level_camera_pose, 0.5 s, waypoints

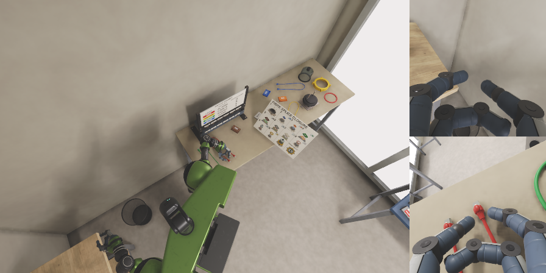R 105 1676 641, 49 69 -52, -86 33 -38, 0, tips 0 -13 146, 12 21 146, -12 -22 97. L -650 1347 42, -88 39 28, 18 -27 94, 0, tips 0 13 145, 12 -21 147, -12 21 97. Base. Camera 2552, -4 89 45, 100 5 0
R526919410549569448414533462000t500500500i500500500m500500500 L338837260412539528518473594000t500500500i500500500m500500500 B500500500

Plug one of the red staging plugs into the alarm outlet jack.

R528923408549569448414533462000t500501500m500500499 Li500500501
